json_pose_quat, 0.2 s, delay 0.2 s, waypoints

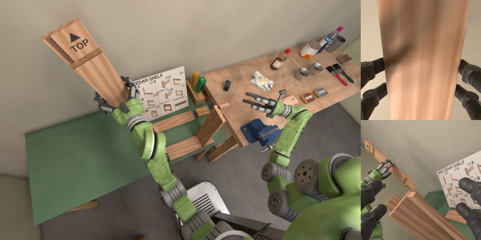R 460 -266 421, 65 76 7, 58 -43 -69, 95, tips 18 -55 147, 18 56 147, -18 56 146, -18 -56 147. L 656 286 543, 98 15 -11, -17 96 -20, 82, tips 19 50 146, 18 -48 146, -18 -48 146, -18 50 146. Base. Camera 273 283 1035, 34 -29 -90, -45 -88 11
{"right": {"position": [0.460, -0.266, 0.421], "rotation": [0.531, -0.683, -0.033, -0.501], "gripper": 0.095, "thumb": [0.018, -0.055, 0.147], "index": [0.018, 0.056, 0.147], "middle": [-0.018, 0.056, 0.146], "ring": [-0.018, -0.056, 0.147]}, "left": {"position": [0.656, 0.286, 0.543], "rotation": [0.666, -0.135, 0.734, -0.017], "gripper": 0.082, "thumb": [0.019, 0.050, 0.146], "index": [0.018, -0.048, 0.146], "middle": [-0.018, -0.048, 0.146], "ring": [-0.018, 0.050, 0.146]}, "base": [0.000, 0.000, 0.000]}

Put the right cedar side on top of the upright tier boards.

{"right": {"rotation": [0.530, -0.683, -0.035, -0.502], "gripper": 0.096, "middle": [-0.018, 0.055, 0.146], "ring": [-0.018, -0.055, 0.147]}, "left": {"position": [0.642, 0.247, 0.563], "rotation": [0.717, -0.121, 0.684, -0.061], "gripper": 0.067, "thumb": [0.019, 0.016, 0.141], "index": [0.018, 0.001, 0.133], "middle": [-0.018, 0.002, 0.132], "ring": [-0.018, -0.001, 0.133]}}
